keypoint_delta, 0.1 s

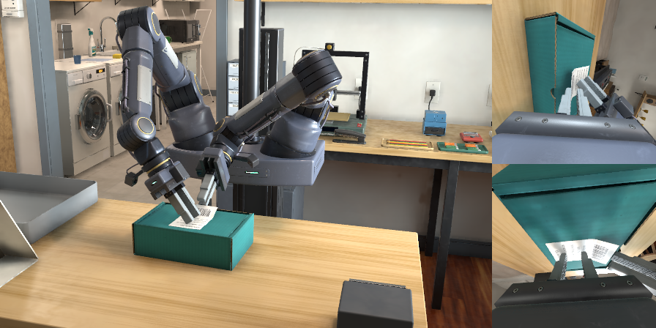R -119 457 1162, 56 81 -18, 30 0 95, 28. L -96 444 1234, -26 54 -80, -16 -84 -52, 10. Base. Camera 549, 0 28 96, 100 -1 0

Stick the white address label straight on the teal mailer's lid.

R500504499498501498501501506 L501486503503519510501501501 B500500500
